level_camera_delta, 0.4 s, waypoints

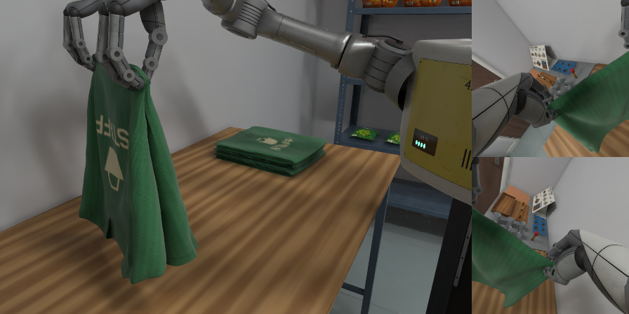R -254 75 684, 0 100 0, -84 0 -55, 4, tips 17 43 133, 26 63 135, 6 64 135, -11 57 131. L -132 75 501, 0 100 0, 83 0 55, 6, tips 18 -44 133, 24 -66 135, 7 -66 135, -11 -62 132. Base. Camera 475, 0 36 93, 100 0 0

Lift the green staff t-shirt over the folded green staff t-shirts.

R525495485500515500496t501513495i498490496m500495498r500500500 L500495470501515500494t501488496i499510497m500505498r500500500 B500500500
